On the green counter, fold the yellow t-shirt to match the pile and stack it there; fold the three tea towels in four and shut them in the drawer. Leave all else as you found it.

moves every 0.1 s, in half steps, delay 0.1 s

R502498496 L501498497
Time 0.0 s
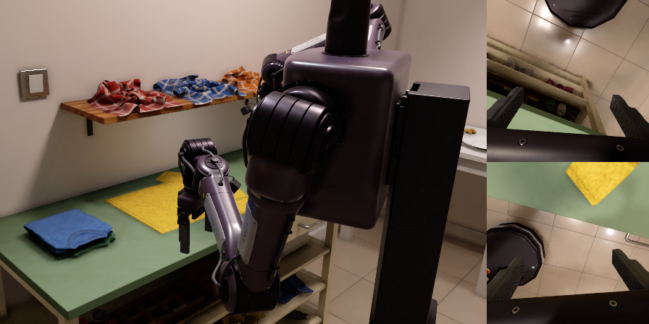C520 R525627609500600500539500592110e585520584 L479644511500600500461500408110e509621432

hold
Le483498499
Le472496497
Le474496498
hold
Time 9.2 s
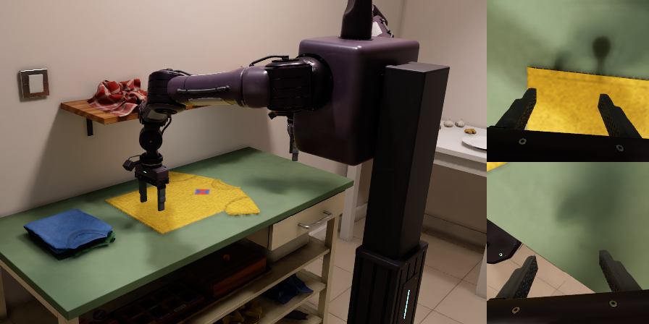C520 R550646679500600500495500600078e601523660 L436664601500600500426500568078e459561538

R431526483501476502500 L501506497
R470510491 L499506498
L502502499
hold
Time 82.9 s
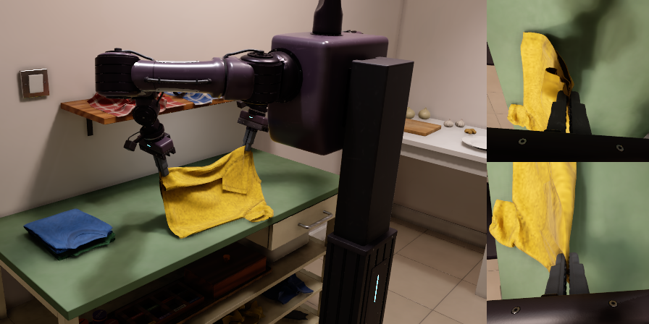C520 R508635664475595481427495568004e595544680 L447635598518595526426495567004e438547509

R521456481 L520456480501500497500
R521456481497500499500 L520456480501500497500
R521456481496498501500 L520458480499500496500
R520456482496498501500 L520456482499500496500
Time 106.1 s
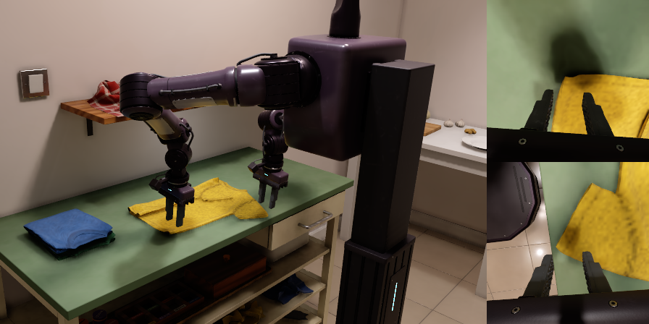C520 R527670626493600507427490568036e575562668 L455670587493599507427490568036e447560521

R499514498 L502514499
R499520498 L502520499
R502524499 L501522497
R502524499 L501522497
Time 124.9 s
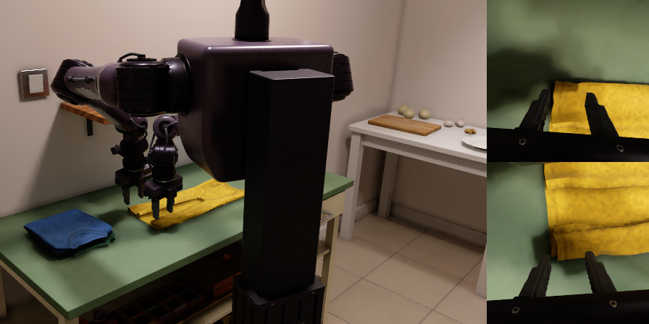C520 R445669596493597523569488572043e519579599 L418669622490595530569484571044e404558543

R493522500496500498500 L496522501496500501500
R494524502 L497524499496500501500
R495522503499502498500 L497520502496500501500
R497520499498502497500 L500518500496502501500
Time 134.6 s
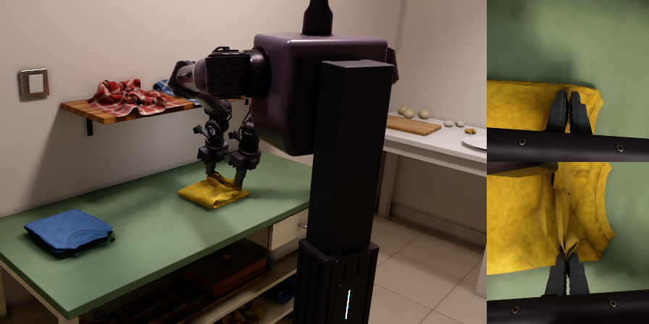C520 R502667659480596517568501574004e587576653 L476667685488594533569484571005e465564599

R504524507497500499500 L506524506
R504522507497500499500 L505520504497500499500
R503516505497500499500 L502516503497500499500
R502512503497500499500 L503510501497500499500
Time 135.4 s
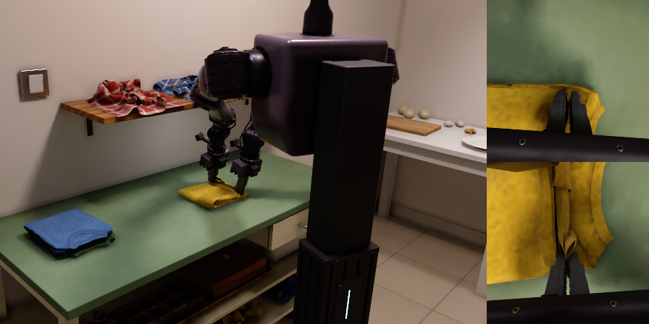C520 R504674662481597513568503574004e587579652 L478675688489595529569486571005e479572601

hold
hold
R499498498 L497496492
hold
L497496492
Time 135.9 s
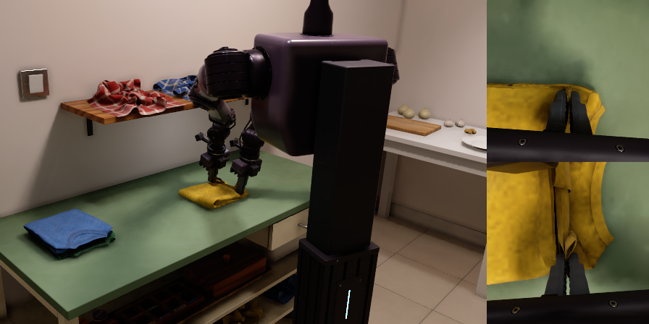C520 R504674663481597513568503574004e587579652 L478675688489595529569486571005e478572601

hold
hold
R502498499500500500510 L502496496500500500509
R504498502500500500506 L503496498502500499510
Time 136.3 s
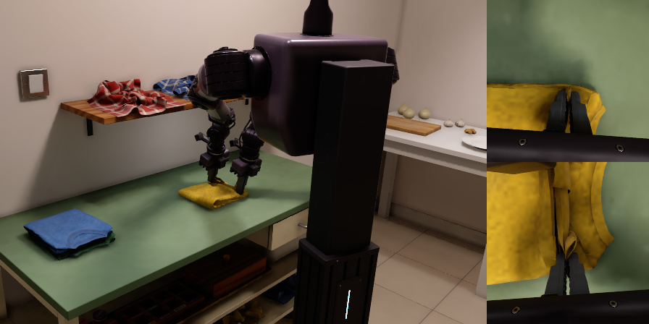C520 R504674663481597513568503574004e587579652 L477674688489595529569486571005e478572601

R506498506 L507498500502500499504
R509498506500500500509e499492503 L507498503504500499508
R508498504 L508498502
R505498504500500500504 L503498498502500499500
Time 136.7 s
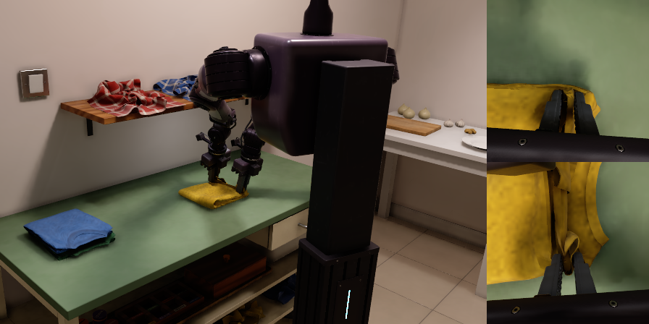C520 R505674664481597513568503574013e588578652 L479674689490594531569484571014e479572601

L504496495502500499509
R502498499
L498496494
hold
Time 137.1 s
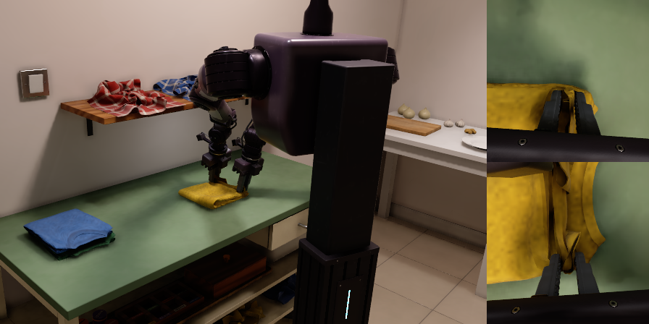C520 R506674665481597513568503574018e588577653 L479674690490594532569483571017e479572601

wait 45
R499498498500500500504 L500496493500500500505
hold
hold
hold
hold
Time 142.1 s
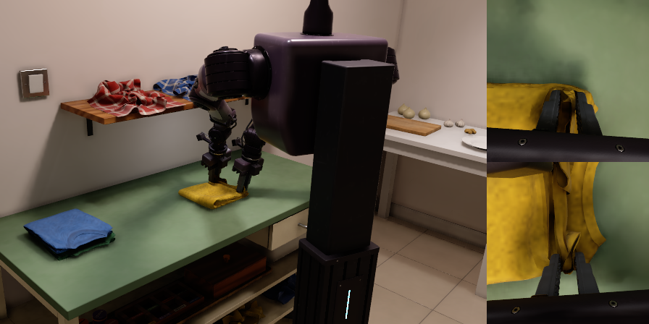C520 R506674665481597513568504574018e588577653 L479674690490594532569483571022e479572601

hold
R501496497
R502496499 L499496496502500499500
R503498501 L502496496503500498503
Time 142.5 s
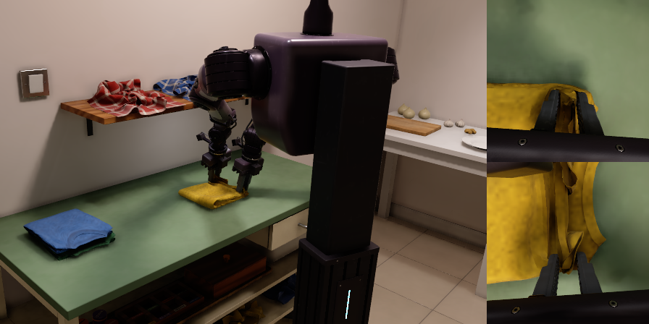C520 R506674665481597513568504574022e588577653 L479674690490594532569483571022e479572601

R504498502500500500503 L503496498505500497503
R504498502 L504496499505502497503
R506496506502500499500 L507494503503502498503
R509496506 L509494506503500498503
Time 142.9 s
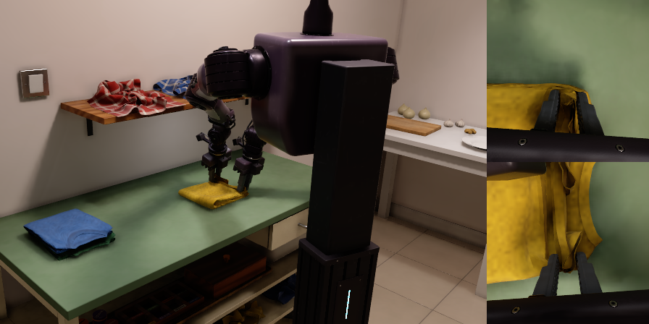C520 R507674666481597513568504573023e589577653 L480674690492593535569480570022e476572601

R513496508503500501497 L512494507506500498503
R514496510503500501500 L513494506506500498503
R514494510503500498500 L512494507506500498503
R511494509 L513494506
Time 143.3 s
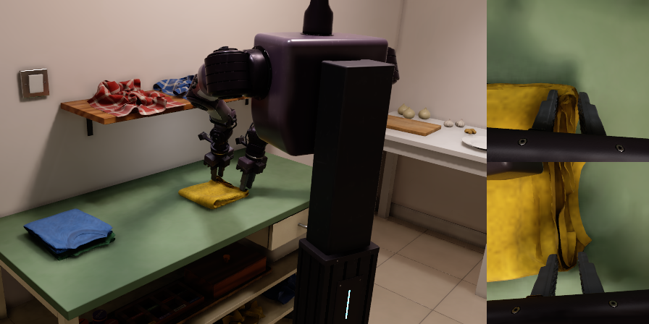C520 R510673668481597515568502574025e591576653 L483673693494592538568476569025e477572601

R510494508503500501500 L509494503504500499500
R509492503503500501500 L507492500506500498500
R505488497 L503486493504500499500
R499482491503500501500 L498480489
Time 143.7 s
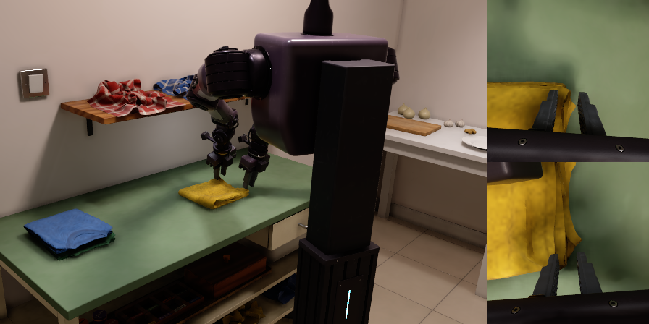C520 R512672670482597516568500574022e593576654 L485672695494591542568473568025e477572601

R497474488 L497472488501500502500
R496468486501500502503 L497466485502500503500
R497466488 L495464484
R497466488503500501500 L495466484499500503500
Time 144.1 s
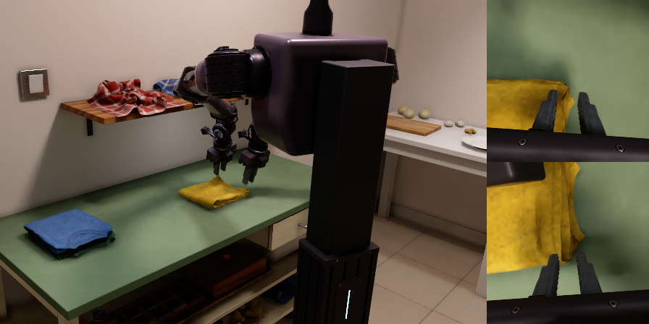C520 R511666668481597517568500574022e595574654 L484666693493590543569474567025e470567600

R497472488503500501500 L496474486
R499482491501500502500e498490504 L498482489501500502500
L498490494
R498496497
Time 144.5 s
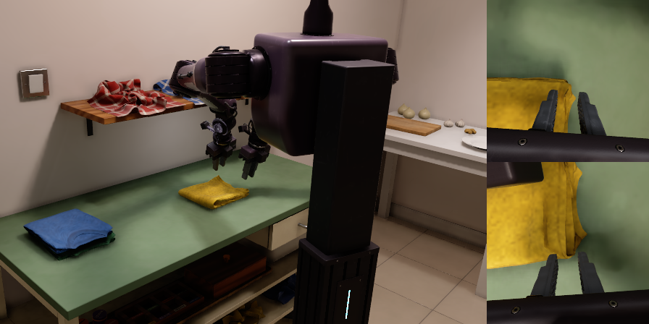C520 R511661666480596519568500574025e596572655 L484661691491590543569474567025e464563599

hold
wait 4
L499498498
hold
hold
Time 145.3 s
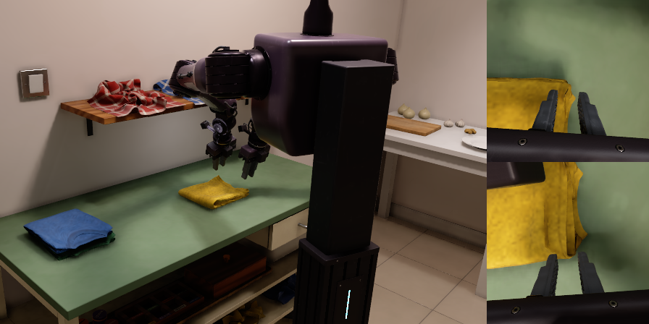C520 R510661666480596519568500574025e596571655 L484661691491590543569475567025e464563599

hold
R496498493502500499503 L496500491498498501503
R492500488501500497505 L491500487497498502505
R484500479 L481498479496500501500
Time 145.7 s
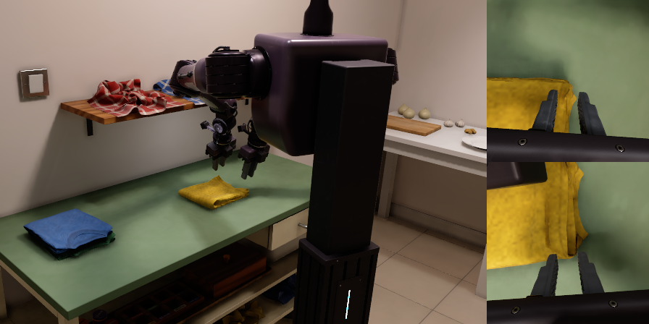C520 R510661666480596519568499574025e595572655 L483662690490590542569476568025e464563599

R475500473501502497509 L474498472497500499508
R468498466 L467498464498500501500e472486490
R464498459501500497500 L464500459497500502505e468488485
R460500454501500497500 L461500456496500501500e462494479
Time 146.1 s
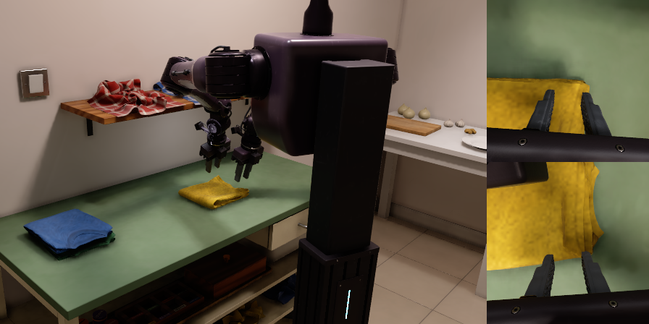C520 R504661660482596519568498573034e589573654 L477662684490591540569478569037e459561597

R456502452501500497506 L458500451496500501503e461492478
R454500451 L455500450
R454500449501500497503 L455500450496498501503
R455500450 L455500450
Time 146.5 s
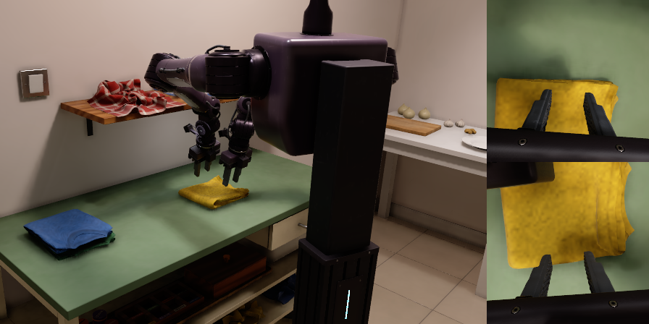C520 R494662650484597519568497573043e577575652 L468662674489592537569480570043e449558591

R456500452502500499503 L456500452497500502503
R461500456501500497500 L460502454497500502500
R464500459501500497503e446498476 L465500458496500501503
R468500466 L470500465496500501500
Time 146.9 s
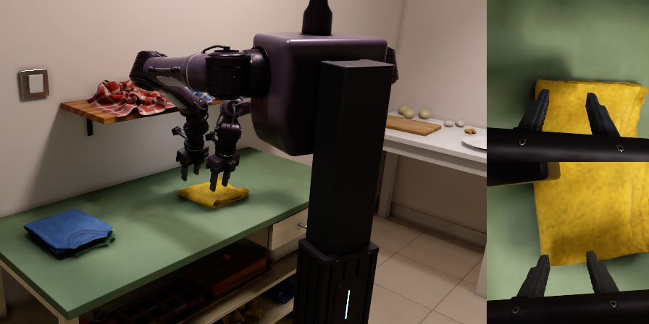C520 R485662640486597520568495573049e565577646 L458663664488593535569483570049e441556584

R476498470502500499503 L476498470497500502503
R484498479501502497500 L483498478497500502500
R492498488 L491498487497500502500
R498498494 L496500493
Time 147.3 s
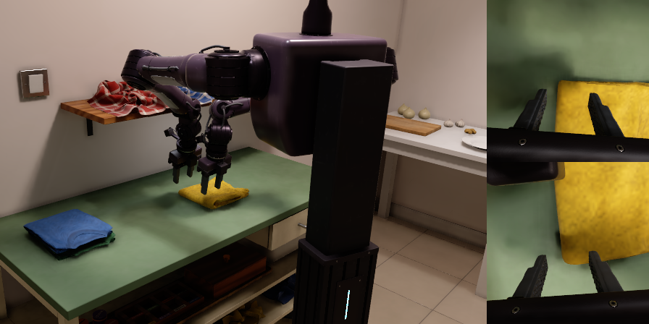C520 R479663634488597520569493573052e557577642 L453663658487594532569485571052e436555579

L501498497498498501500
hold
hold
hold
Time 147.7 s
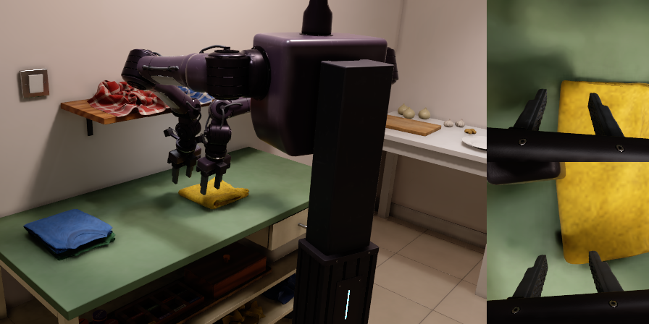C520 R479663634488597520569493572052e556577641 L452663658486594531569486572052e436554580

hold
L503498501
R504498499
L504500499
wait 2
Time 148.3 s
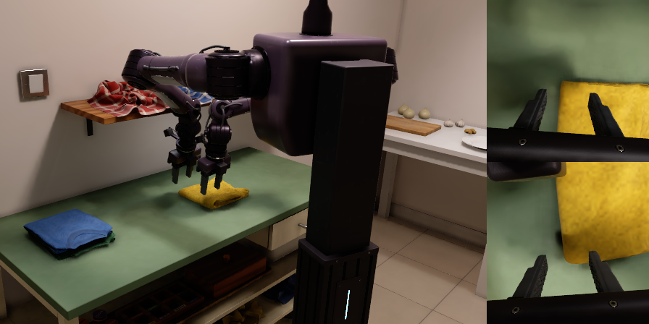C520 R479663634488597520569494573052e556577642 L453663658486594531569486572052e437555580

hold
R503504501502500496500 L502502499499502498500
R500508500503500493497 L502506499499502496497
R497514499503502493500 L499514498499502496500
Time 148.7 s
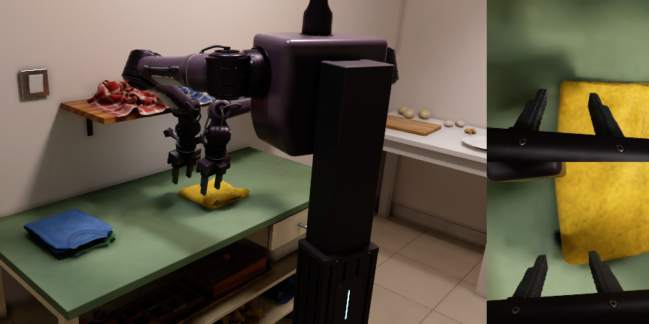C520 R479663634490597521568492572052e555577641 L453663658488594531569486571052e437555580

R496520501503502493500 L496518498499502496500
R496524501503502493500 L496522498498502497500
R496526501503502493497 L499524498497502495496
R497524499503502493500 L500522500499502496500e510512512
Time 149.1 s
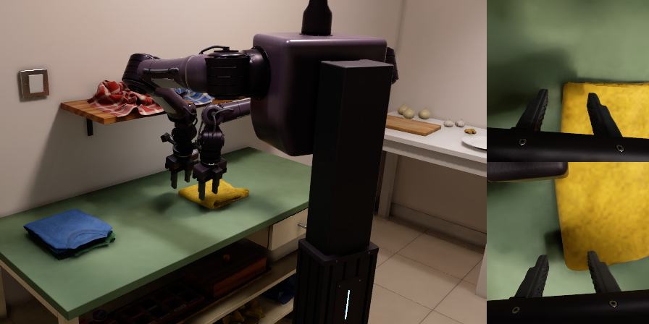C520 R477668634495597523569486571046e550578636 L451668658491595529569485570046e437557580

R500520500503502493500 L502520499499502496500e509510506
R502516499 L502516499
R502514499 L501514497
R503516498 L503516498
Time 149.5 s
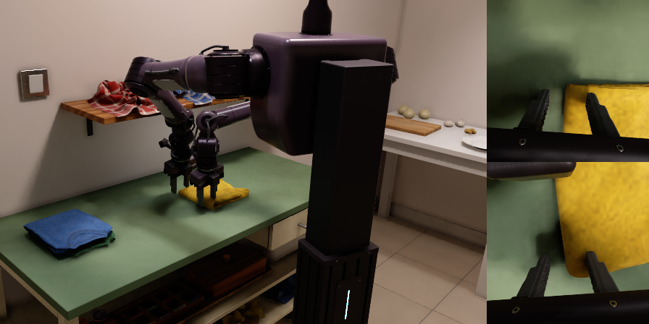C520 R477673634500597524569483570046e545579631 L451673658494596529570483570046e438560581

R503514501 L503514501
R503514501 L502514499
R503514498 L502514499
R503512498 L502512499
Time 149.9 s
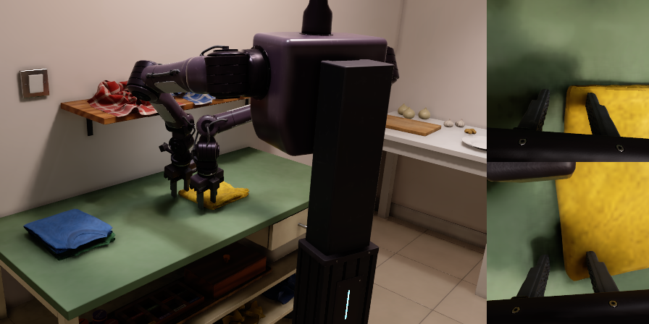C520 R477677635499597524569483570046e545581630 L451677658494596529570483570046e439562581

R502508499 L503508498
R503506501 L503506498
R504504499500500500495 L502504499500500500495
R506502501
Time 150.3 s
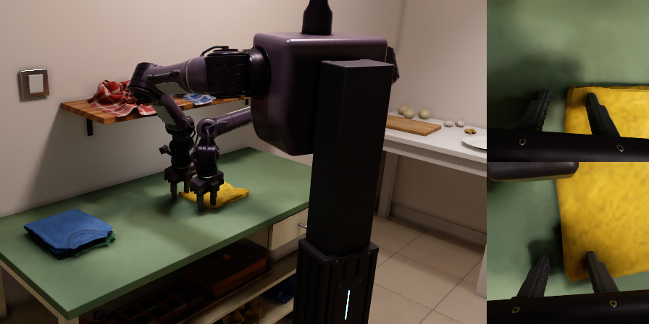C520 R477678634499597525569483570046e545582629 L451678658494595529570483570046e440564582

R507502503500500500490 L506502501500500500490
R508502504 L507502503
R511500505500500500485 L508502504500500500487
R508498504 L506500501
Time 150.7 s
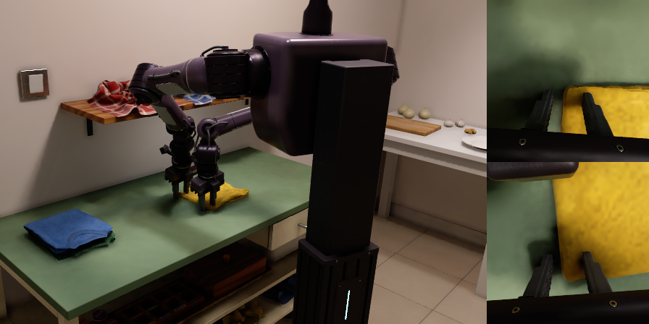C520 R477678635499597525569482570032e545582629 L452678659495595530570482569032e441564582

R507500503500500500495 L506500501498500501495
R507500503 L507500503
R507500503500498500494 L506502501500500500494
R508500504 L507500503
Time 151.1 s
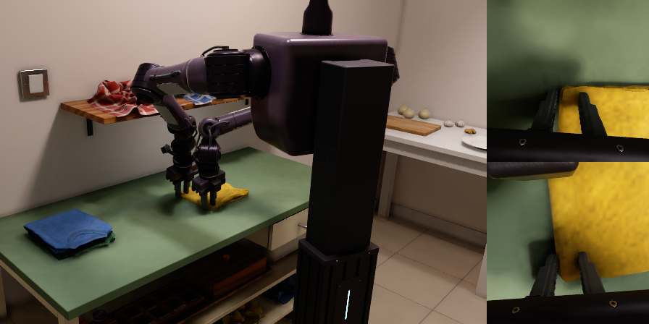C520 R478678636499597525569482570022e546582630 L453678660495595529570483570021e441564583

R508500504498500501495 L506500501498500501495
R509500506 L507500503
R510502508500500500492 L507502503500500500492
R512502507500500500492 L508500504500500500492
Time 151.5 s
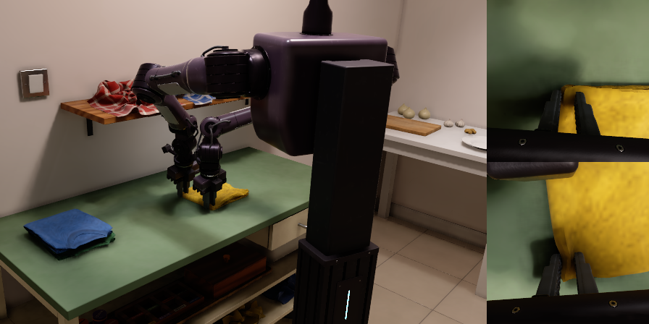C520 R479678637499597524569483570011e547582632 L453678660494596529570483570011e442564583

R512502507500500500495 L511502505500500500495
R512502507502500499495 L511504505
hold
hold
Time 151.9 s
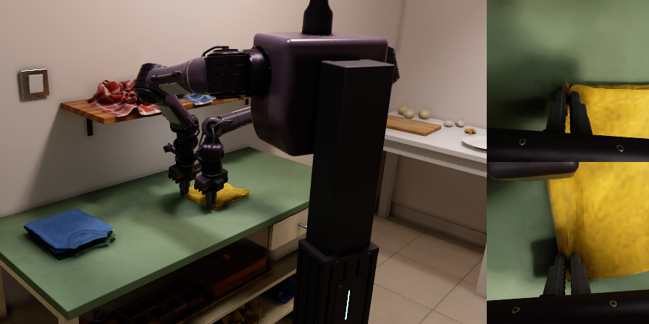C520 R480678638499597525569483571006e548582633 L455677661495595529570483570005e443564584

hold
hold
R506498501501500502500 L503498501499500503500
R506492501502500503500 L504492499501500504500
R508482502502500503500 L506484498503498505500
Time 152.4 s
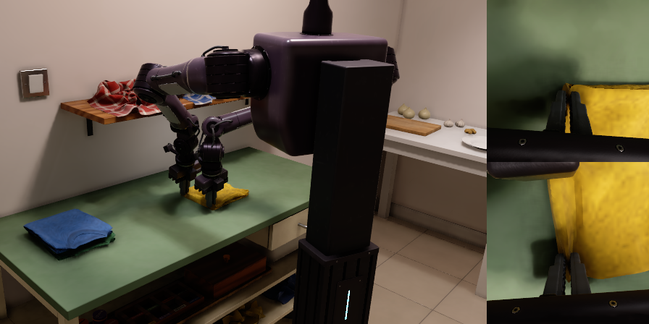C520 R480677638498597525569483571006e549582633 L455677661494595529570483570005e443564584

R509472499503498505500 L506474498503498505500
R509466496503498505500 L508466497502498503500
R510464493503498505500e510484519 L508464495502498503500
R510464493503498505500 L508464495503498505500
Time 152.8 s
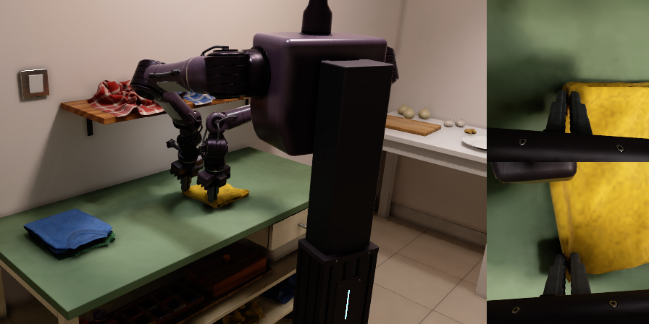C520 R481672638495596527569484571006e553580637 L456673661491595531569484570005e441561583

R511466495503500505500 L511466495e501482504
R513470494502500503500 L513470494502498503500e501480504
R514474493501498504500 L516472495501500504500
R519474492501500504500 L519474492
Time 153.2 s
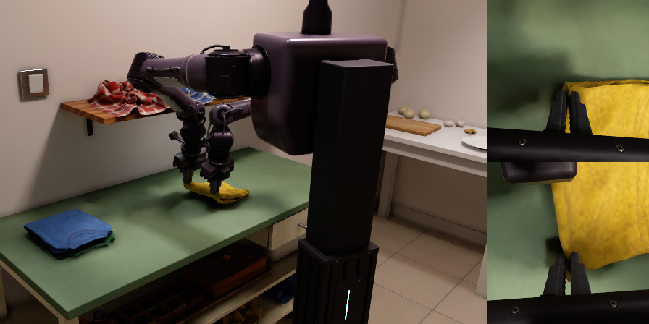C520 R483665637491595529569485571006e556577641 L458665660488594533569484571005e439556582

R522472493501500504500 L523472495499498503500
R525474491 L525474491501498504500
R528474491502500503500 L528474491501500504490
R528474491502500506500e519478518 L528474491499500503500
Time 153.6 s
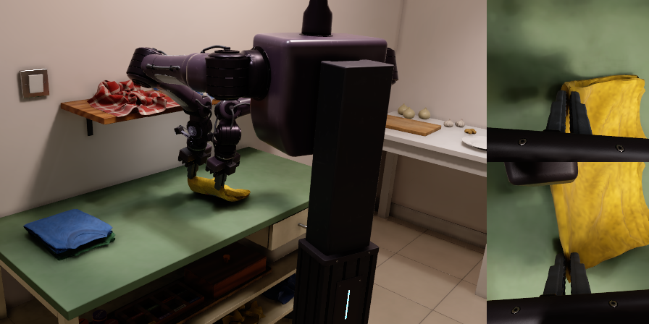C520 R487660635488595529569487571006e561576645 L462660659485593532569486571005e439553583

R529474490e517466522 L529474490499500503500
R529472490499500503500e513462520 L529472490499500503500
R529472490501500504500e512460518 L528472491501500504500
R526470492502498503500e512458518 L526470492501498504500
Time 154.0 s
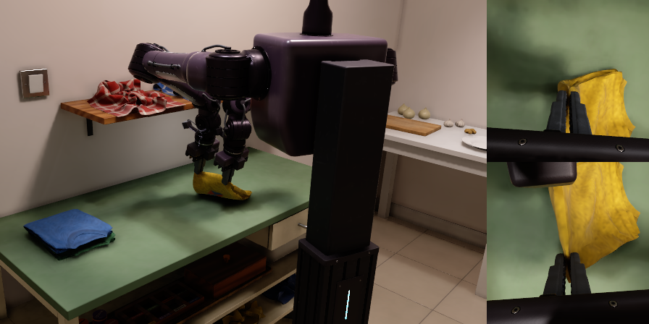C520 R493654633485594530569489571006e564570649 L468654657483593532569488571004e440550584

R526470492501498502500e510458515 L523470492499498503500
R524468493e507452514 L522468493498498501500
R523466492498498501500e508448512 L523466492497498499500
R523462492497496499500e510444512 L526462492496498498500
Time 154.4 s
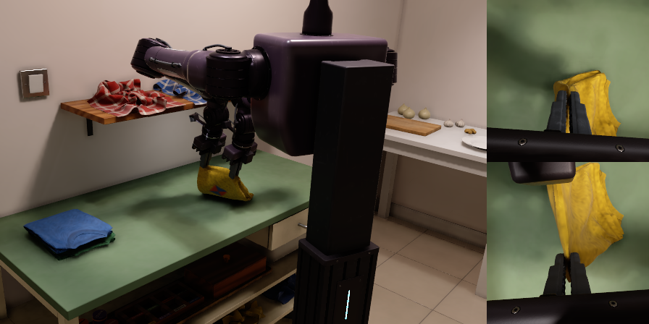C520 R499648632482593531569489572006e566560652 L473648655481593532568490572004e442547585

R524460493496496498500e512446507 L524460493496496498500
R524458493e513446508 L524458493494496499500
R525458491497498499500e515442505 L523458492e511484509
R523458492497496499500e514442503 L522458493497496499500e511488505
